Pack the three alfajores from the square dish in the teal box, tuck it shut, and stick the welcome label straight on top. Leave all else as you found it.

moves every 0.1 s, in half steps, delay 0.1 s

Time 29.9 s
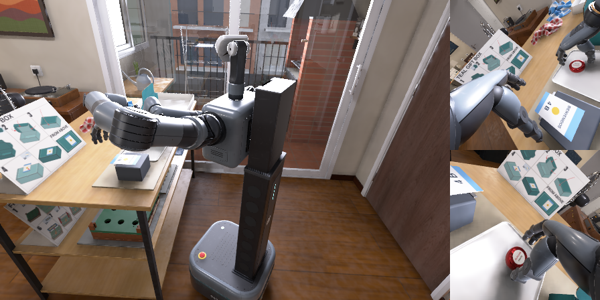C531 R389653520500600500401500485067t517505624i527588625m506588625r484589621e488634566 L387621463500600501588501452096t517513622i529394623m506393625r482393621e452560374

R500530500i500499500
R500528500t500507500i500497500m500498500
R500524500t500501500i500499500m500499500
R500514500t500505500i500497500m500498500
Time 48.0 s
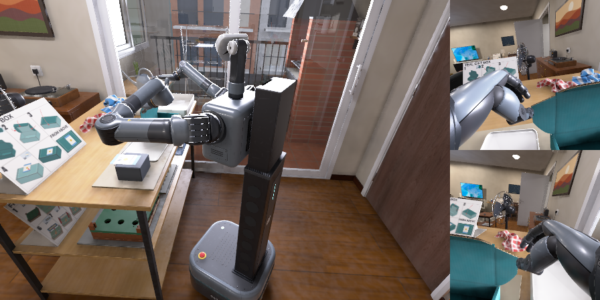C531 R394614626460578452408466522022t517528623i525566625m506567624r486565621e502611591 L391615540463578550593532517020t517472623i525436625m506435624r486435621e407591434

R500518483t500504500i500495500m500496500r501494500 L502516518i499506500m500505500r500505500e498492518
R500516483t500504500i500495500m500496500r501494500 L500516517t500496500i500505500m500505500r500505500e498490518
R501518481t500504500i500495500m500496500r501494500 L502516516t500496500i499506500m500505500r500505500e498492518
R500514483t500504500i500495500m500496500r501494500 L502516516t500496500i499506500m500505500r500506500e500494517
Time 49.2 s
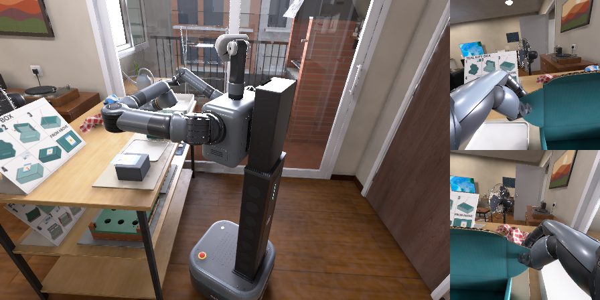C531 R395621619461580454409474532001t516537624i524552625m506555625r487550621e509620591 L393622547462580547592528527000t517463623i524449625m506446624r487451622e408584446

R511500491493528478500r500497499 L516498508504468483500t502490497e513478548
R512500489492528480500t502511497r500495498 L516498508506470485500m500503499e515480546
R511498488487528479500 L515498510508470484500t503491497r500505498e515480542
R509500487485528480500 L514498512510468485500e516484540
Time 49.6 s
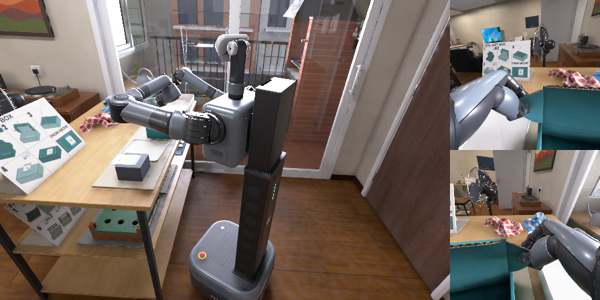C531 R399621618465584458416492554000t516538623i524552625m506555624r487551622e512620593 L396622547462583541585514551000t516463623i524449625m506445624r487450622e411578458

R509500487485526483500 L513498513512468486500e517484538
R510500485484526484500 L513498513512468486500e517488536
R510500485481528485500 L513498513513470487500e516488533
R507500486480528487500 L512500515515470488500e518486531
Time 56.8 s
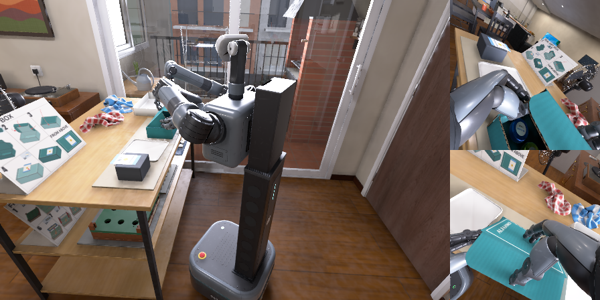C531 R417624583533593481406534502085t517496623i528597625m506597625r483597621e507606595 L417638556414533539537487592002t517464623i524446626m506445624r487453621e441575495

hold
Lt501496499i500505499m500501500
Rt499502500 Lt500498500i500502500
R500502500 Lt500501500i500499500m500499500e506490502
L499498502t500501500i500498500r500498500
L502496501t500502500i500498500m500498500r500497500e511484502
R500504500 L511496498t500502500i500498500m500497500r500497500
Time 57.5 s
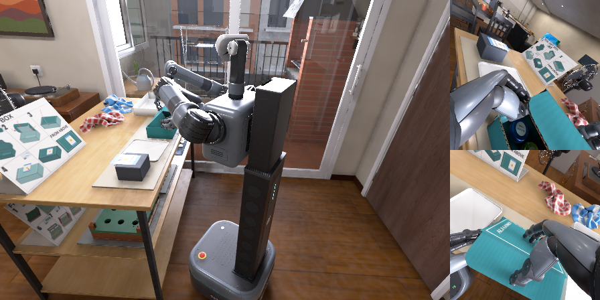C531 R417624583533593481406534502084t517496623i528597625m506597625r483597621e507606595 L417637556414533540538487592005t517466624i524444626m506444625r487452621e442573496

R502504501501500503500t500502501 L526496494t500505500i501494500m500495500r499494500
R504508505501500513500 L533494479t500510500i501487499m500490500r498483501
R504516508500500522500m500500499 L529490464t500510500i501487499m500489500r498480501e500472493
R503522507501500527500 L523488445r499486500e502456489
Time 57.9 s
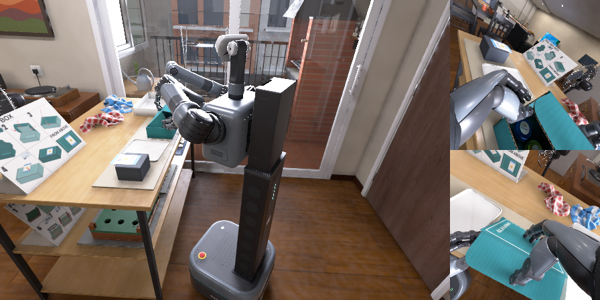C531 R417625583529594482405530502084t517496624i528597625m506597625r483597621e509608596 L422637554415533540538487592017t517471624i525438626m506438625r487445621e443571496

R498526503501502527500 L517488432r499493499e504444483
R492526502501500520500t498502500 L513488439t500500499i500499500e501456484
R487526501501500513500m500500501 L508492457t500499500r500499500
R489518502500500507500t498504501 L500498478
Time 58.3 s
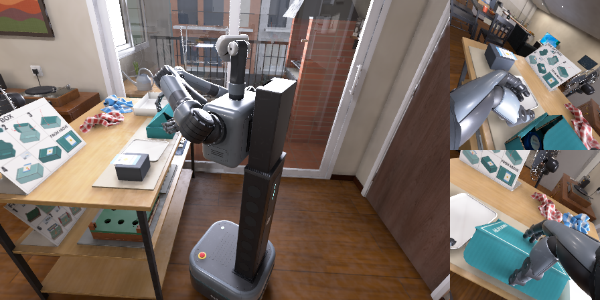C531 R416630584511598482401512503086t518494623i528597625m506597624r483597621e518615596 L427633540415532541538487591031t517477623i526430625m506430625r485430621e443560492

hold
Rt498506501
Rt498507501
R497502501t499503501i500499500m500499500r500497500
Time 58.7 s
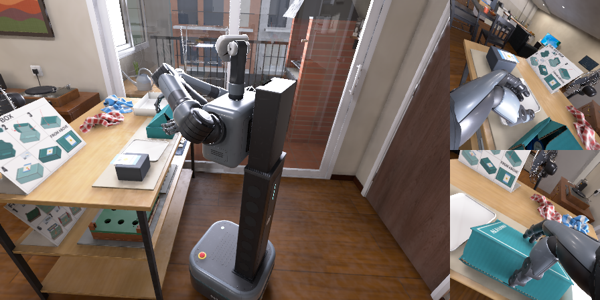C531 R415631584510598482401510503087t517494623i528597625m506597625r483597621e518615596 L427633538414533540538487592030t517476624i526430625m506430625r485430621e443560492

Rt499501501i499493500m500493500r501494500
R497504501t500503501i500499500m500501500r500496500
R497506501t500508501i500500501m500501500
R497508501499500502500t500511502i500501501
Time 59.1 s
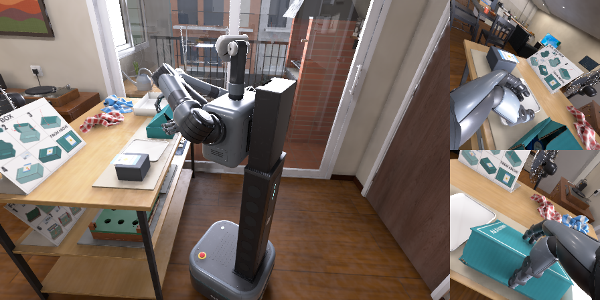C531 R415632584510598482401510503086t517492623i528594625m506595625r483592621e518615596 L427634538414533540538487592030t517476624i526430625m506430625r485430621e443560492

R496514499499500509500i500499500
R493522500500500514500r500498500
R494528501500500522500t500507501
R500530500501500527500
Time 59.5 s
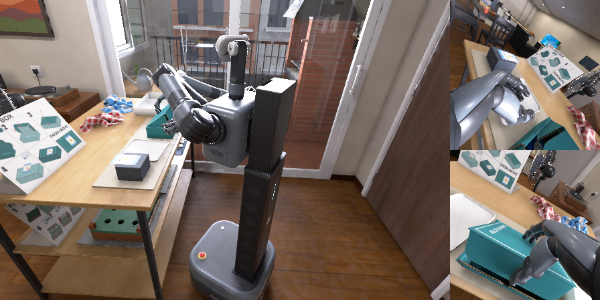C531 R414634584502598482400503503082t517496624i528594625m506596625r483592621e523619596 L427634538414533540538487592030t517476624i526430625m506430625r485430621e443560492

R507530500501500527500r500500501
R512530501500500522500
R512530501500500514500
R510530500t500506501i500499500m500499500r500499500
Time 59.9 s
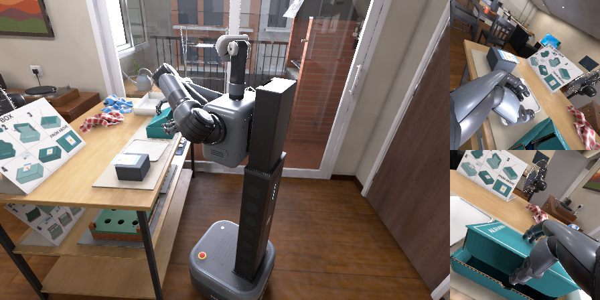C531 R415639584486598483401486502081t517497624i528594625m506596625r483594621e531624594 L427633538414533540538487592030t517476624i526430625m506430625r485430621e443560492

R506524499
Rr500498500
R500516500
Rr500497501
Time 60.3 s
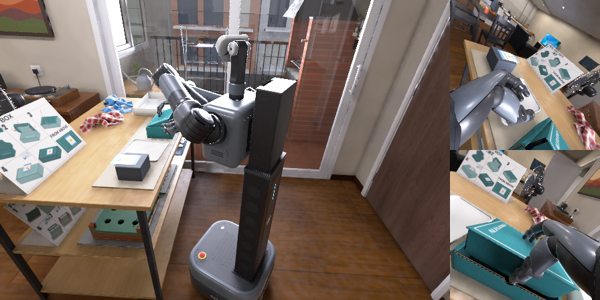C531 R416641584481597484402481502082t517498624i528593625m506598624r483596620e535626593 L427633538414533540538487592030t517476624i526430625m506430625r485430621e443560492

L498498499
R506516499496500488500 L493488488e504476493
R514516497496500481500r500498501 L488474475498500499500e507454483
R517516497496500473500 L476462460493504496500e488446461
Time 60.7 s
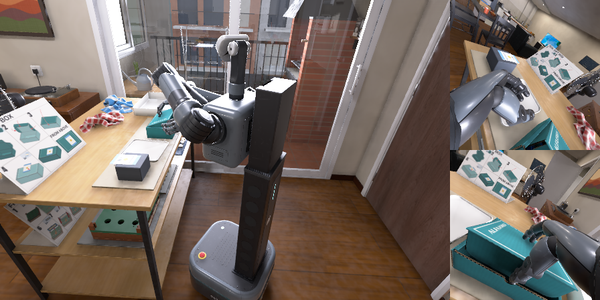C531 R417641584484597484401484502083t517498624i528593625m506600624r483598620e535625594 L426631536414533540538487592030t517476624i526430625m506430625r485430621e444555490

R519516496497500469500t500507500r500497501 L465454452486512493500e463446436
R517514497497502469500t500506500i500499500m500492500 L455462455477518487500e460448427
R514512497497502472500t500505500i500498500 L450476466470522484500
R510508500499500480500t500492499i500504499m500499500r500499500 L449484475468526483500
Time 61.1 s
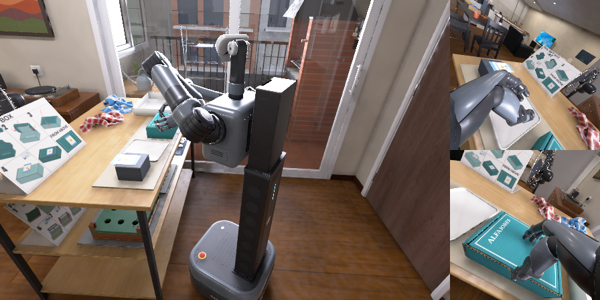C531 R421643583501599483400502503073t517505625i528593625m506597624r483599621e530621596 L419624527422544544547496588030t517476624i526430625m506430625r485430621e436544475

L450486478468526483500
R504508501m500501501r500495501 L466492486478516490500
Rr501494501
R503510502 L499500502498500499500
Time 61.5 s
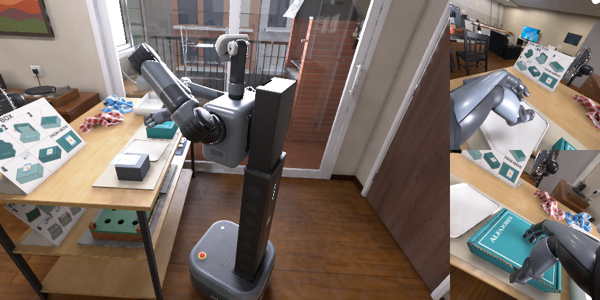C531 R422642583506598484400507502084t517497624i528596624m506598624r483599621e529620596 L410622523434560545560506580030t517476624i526430625m506430625r485430621e433539465

hold
Rm500499501r500497500
R499500502500500500500
Rm500498501
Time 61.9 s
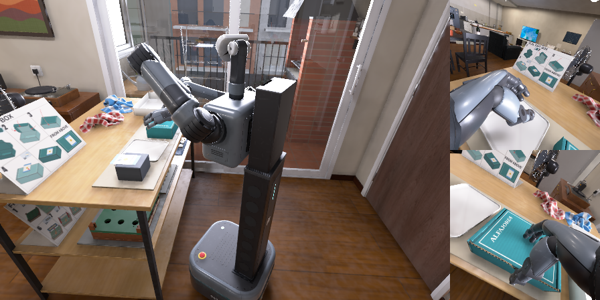C531 R422642583506598483400506502084t517497624i528597624m506598624r483595621e530620596 L411622523434560545560506580030t517476624i526430625m506430625r485430621e433539465

Rr500502500
Rm500499500
hold
Rr500501500
R500492500 L489496495492506494500
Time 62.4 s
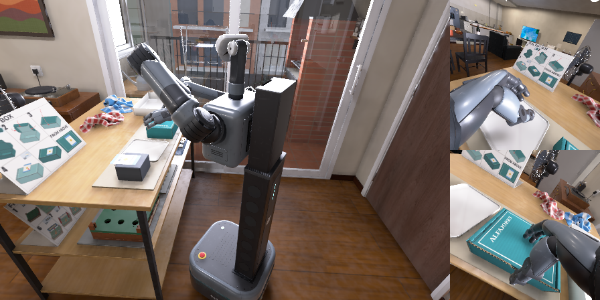C531 R422642583506598483400506502084t517497624i528597624m506597625r483596621e529620596 L410622523434560545560506580030t517476624i526430625m506430625r485430621e433539465

R501476498 L468492486481516489500
R500452500501498503500 L450488478470526484500
R502434501501494506500m500501500 L441484472463532480500
R509428508503490514500 L439482473460534477500
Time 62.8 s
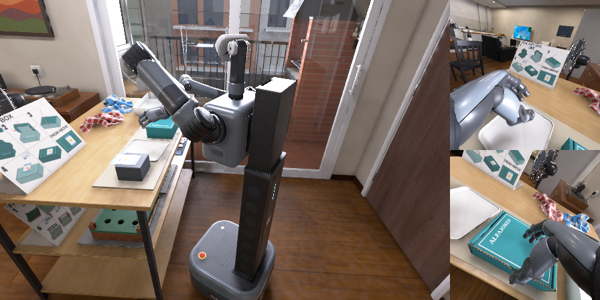C531 R422635584505598483400505501083t517497624i528597624m506597625r483597621e528617597 L403620520446573542572513569030t517476624i526430625m506430625r485430621e429535450

R516434516505484525500 L438482475460534477500
R520446521504478529500 L436482476460534477500
R520452523506476531500 L436484476460534477500
R519454522506476531500 L436486476459534479500
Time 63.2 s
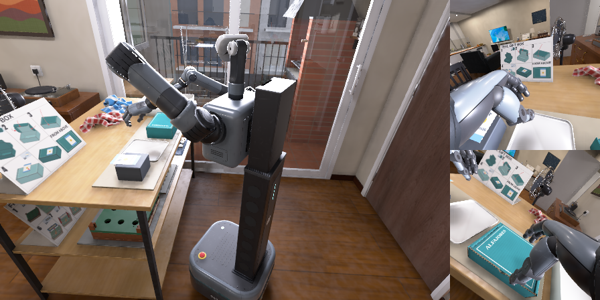C531 R425621587488598486402487487084t517497624i528597624m506597625r483597621e536616598 L390617514469591528589517543030t517476624i526430625m506430625r485430621e427536433

R519456522506478531500 L436486476459536479500
R518460520505480528500 L441486480463532480500
R516468516504482522500 L452490482468526483500
R509480511502490516500 L471494490481518489500
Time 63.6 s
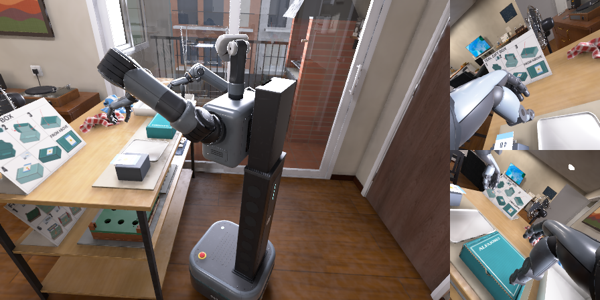C531 R428612592469594488410467471084t517497624i528597624m506597625r483597621e541619596 L377614508488599505598511516030t517476624i526430625m506430625r485430621e425539428

L488498497
L498498499498502499500
hold
R500500500
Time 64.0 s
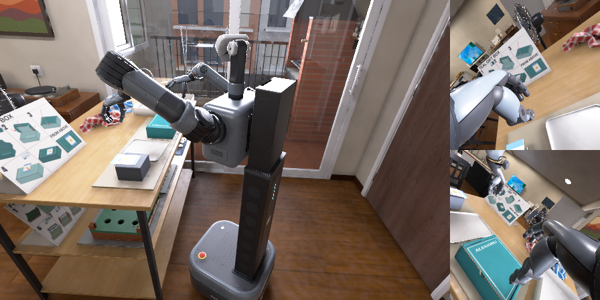C531 R429610593465593487413463468084t517497624i528597624m506597625r483597621e542620596 L374614507492600499599508510030t517476624i526430625m506430625r485430621e424539427

hold
B500500501
B500500504
B500500509
B500500515
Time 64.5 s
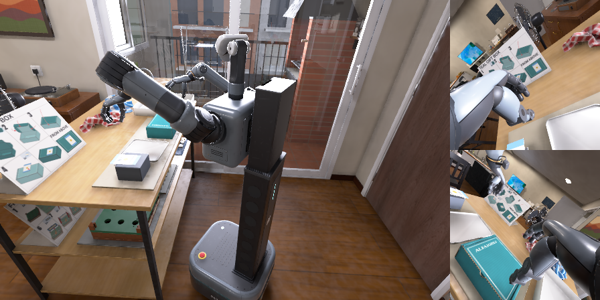C531 R428610592465593487413463468084t517497624i528597624m506597625r483597621e541620596 L374614507492600499599508510030t517476624i526430625m506430625r485430621e424539427

B500500520
B500500523
R498500499500498500500 L499500497 B500500527
B500500531
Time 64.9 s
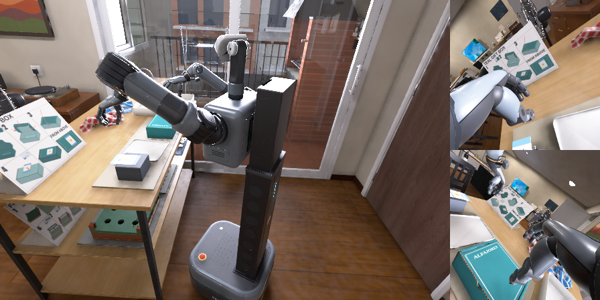C531 R421610586466593485415463462084t517497624i528597624m506597625r483597621e532620597 L372614497492600498598508516030t517476624i526430625m506430625r485430621e428539419

B500500535
B500500539
B500500543
R499498497 L499500497 B500500547
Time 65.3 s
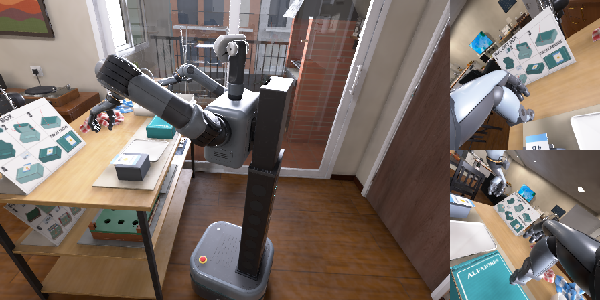C531 R410610575468593481420463454084t517497624i528597624m506597625r483597621e521620597 L371614482492600498596508525030t517476624i526430625m506430625r485430621e433539411

B500500550
B500500554
B500500557
B500500561
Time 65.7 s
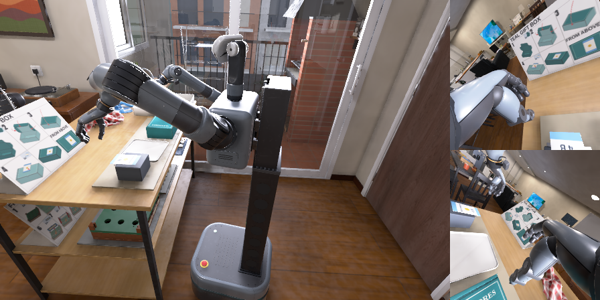C531 R394610553472593476429463440084t517497624i528597624m506597625r483597621e496620593 L371614455493600496590508542030t517476624i526430625m506430625r485430621e446539394

B500500564
B500500567
R501500498 L501500498 B500500570
B500500573
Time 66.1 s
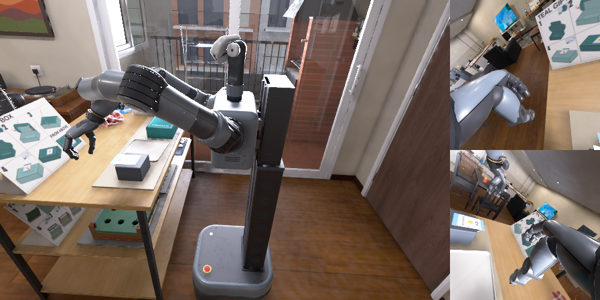C531 R380610526477593471442463428084t517497624i528597624m506597625r483597621e472620585 L377614425494600495580508559030t517476624i526430625m506430625r485430621e463539380

B500500575
B500500577
B500500579
B500500581
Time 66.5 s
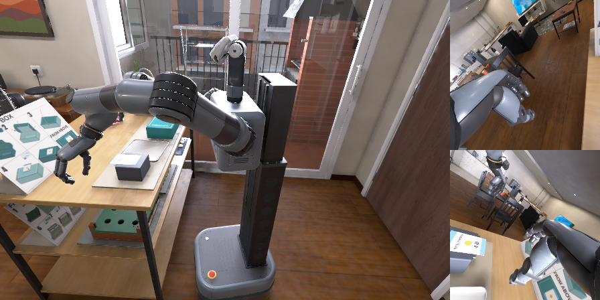C531 R372610491484593466460463416084t517497624i528597624m506597625r483597621e447620570 L392614392495600494565508576030t517476624i526430625m506430625r485430621e486539368

B500500583
B500500585
R501500498 B500500586
B500500586
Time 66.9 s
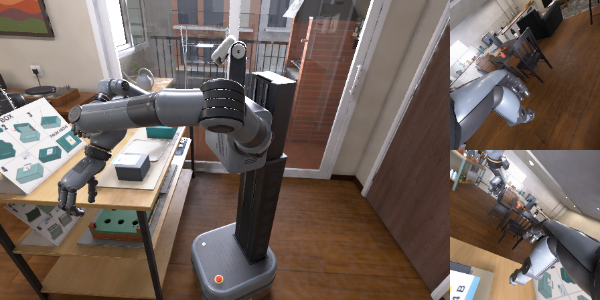C531 R371610457492593464479463410084t517497624i528597624m506597625r483597621e430620553 L412614365496600493547508588030t517476624i526430625m506430625r485430621e506539362

B500500587
B500500588
B500500588
L503498499 B500500588
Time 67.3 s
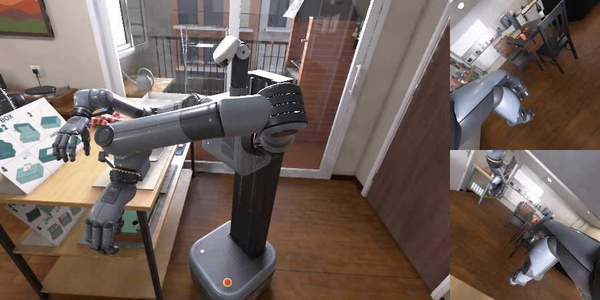C531 R380610417502593463503463407084t517497624i528597624m506597625r483597621e412620525 L444614339498600492522508597030t517476624i526430625m506430625r485430621e535539361

B500500588
B500500587
B500500586
B500500586
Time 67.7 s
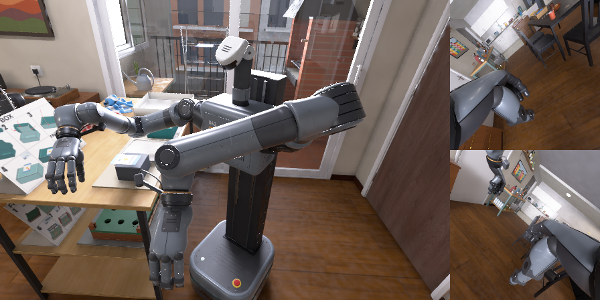C531 R402610377513593465530463412084t517497624i528597624m506597625r483597621e401620485 L487614320501600492493508599030t517476624i526430625m506430625r485430621e571539370

B500500585
B500500583
B500500581
L499500502 B500500579
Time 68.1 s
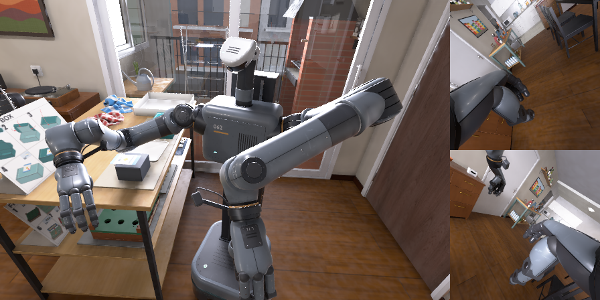C531 R430610348521593469552463423084t517497624i528597624m506597625r483597621e401620454 L526614315503600492468508594030t517476624i526430625m506430625r485430621e595539385

R499498502 B500500577
B500500575
B500500573
B500500570
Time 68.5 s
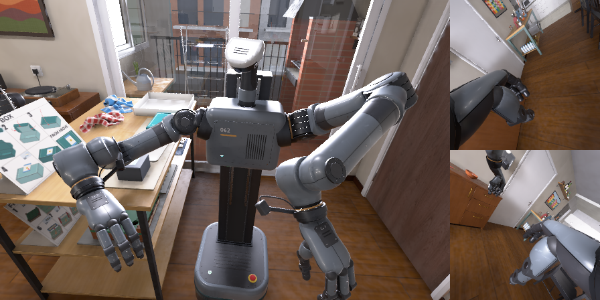C531 R461610330527593475568463437084t517497624i528597624m506597625r483597621e408620426 L562614320504600493447508584030t517476624i526430625m506430625r485430621e613539402

B500500567
B500500564
B500500561
B500500557
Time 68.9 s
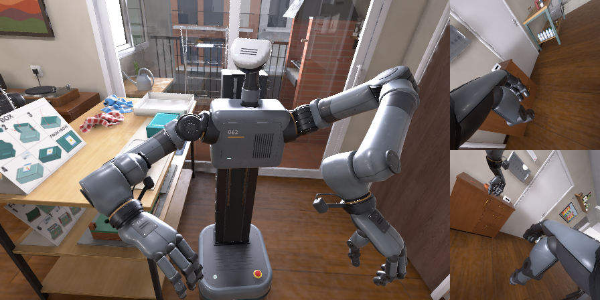C531 R491610320532593481579463452084t517497624i528597624m506597625r483597621e420620404 L592614330506600494431508572030t517476624i526430625m506430625r485430621e624539421

B500500554
L498500499 B500500550
R497500501 B500500547
B500500542
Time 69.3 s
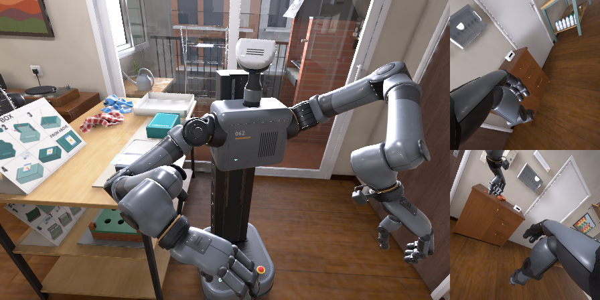C531 R513610316534593486585463464084t517497624i528597624m506597625r483597621e429620391 L611614341506600495421508561030t517476624i526430625m506430625r485430621e630540433

B500500539
B500500535
B500500531
B500500526
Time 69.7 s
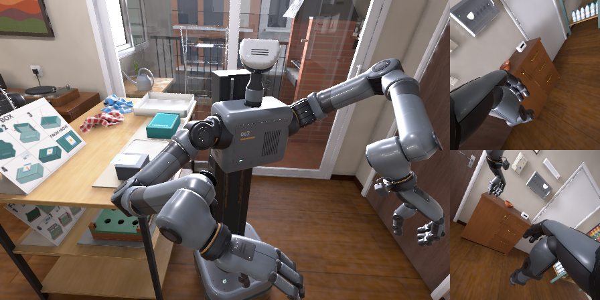C531 R533610316536593490590463475084t517497624i528597624m506597625r483597621e441620378 L628614353507600496414508550030t517476624i526430625m506430625r485430621e634540448

L498498499 B500500521
R497500501 B500500517
L496500499 B500500513
L497500501 B500500509
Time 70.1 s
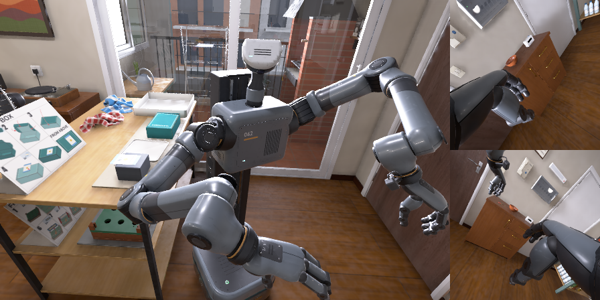C531 R542610316536593492591463481084t517497624i528597624m506597625r483597621e445620374 L634614359507600496411508545030t517476624i526430625m506430625r485430621e635539453

B500500505
B497500498
B490500488
B481501475
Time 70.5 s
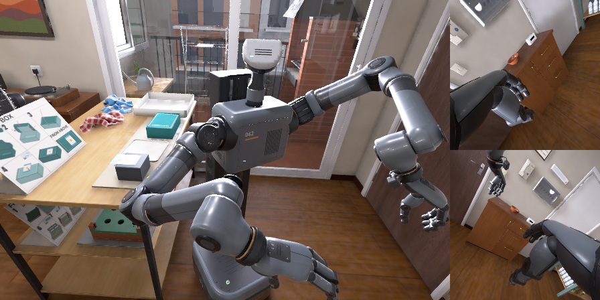C531 R544611317536593493591463482084t517497624i528597624m506597625r483597621e445620375 L635614361507600497411508544030t517476624i526430625m506430625r485430621e634539456

R492496504 L493496503 B471501463
B461502453
B453502445
R497496505500502500500 L498496503 B447503438
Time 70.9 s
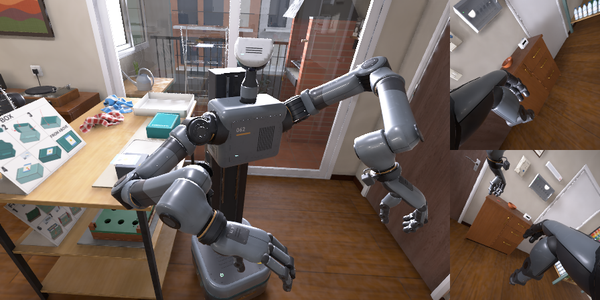C531 R518611329535593489588463471084t517497624i528597624m506597625r483597621e426620402 L614614361507600496417508555030t517476624i526430625m506430625r485430621e624540455

B442504432
B438504427
R498498503 L498498503 B435505425
B434505424
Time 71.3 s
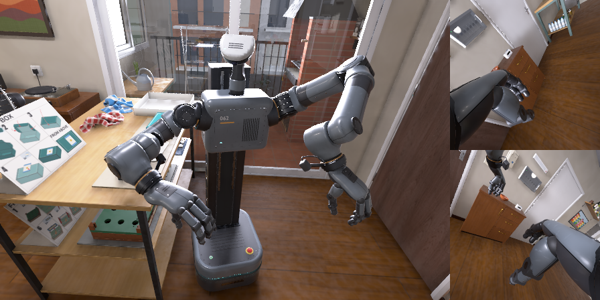C531 R478610358532593482580463452084t517497624i528597624m506597625r483597621e402620451 L579614369506600495430508571030t517476624i526430625m506430625r485430621e607539458

B435505424
B437504428
B440504432
B445504437
